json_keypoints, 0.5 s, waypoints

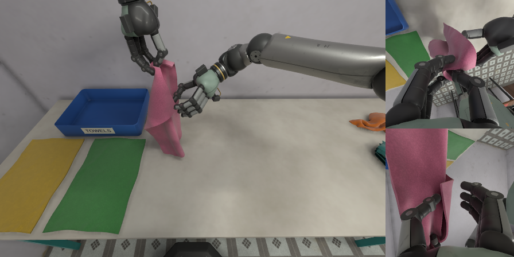R 534 45 338, -38 80 -47, -90 -43 0, 39, tips 0 -28 144, 23 30 146, 0 29 146, -23 30 146. L 565 106 447, -7 -17 -98, -33 -93 18, 0, tips 0 2 141, 23 1 142, 0 -15 149, -23 2 143. Base. Head 0 48. Camera 135 -1 665, 67 0 -75, 0 -100 0
{"right": {"points": [580.2, -50.3, 393.8, 560.8, 58.0, 337.7, 507.8, 32.7, 337.8], "thumb": [0.0, -27.6, 143.7], "index": [23.0, 29.5, 145.7], "middle": [0.0, 28.9, 145.9], "ring": [-23.0, 29.5, 145.7]}, "left": {"points": [573.6, 126.3, 565.5, 562.2, 96.9, 449.3, 568.7, 115.4, 445.7], "thumb": [0.0, 1.6, 141.4], "index": [23.0, 0.8, 142.4], "middle": [0.0, -15.3, 148.5], "ring": [-23.0, 1.9, 142.6]}, "base": [0.0, 0.0, 0.000], "head": [-0.002, 0.837]}

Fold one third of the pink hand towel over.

{"right": {"points": [574.0, -35.3, 385.6, 550.2, 71.0, 329.6, 506.1, 49.9, 329.6], "thumb": [0.0, -18.4, 141.7], "index": [23.0, 24.3, 145.0], "middle": [0.0, 22.5, 145.2], "ring": [-23.0, 24.3, 145.0]}, "left": {"points": [573.7, 126.4, 565.6, 562.2, 97.0, 449.4, 568.8, 115.5, 445.8], "thumb": [0.0, -14.4, 131.3], "index": [23.0, 4.6, 140.5], "middle": [0.0, 5.5, 140.1], "ring": [-23.0, 4.4, 141.1]}, "base": [0.0, 0.1, 0.000]}
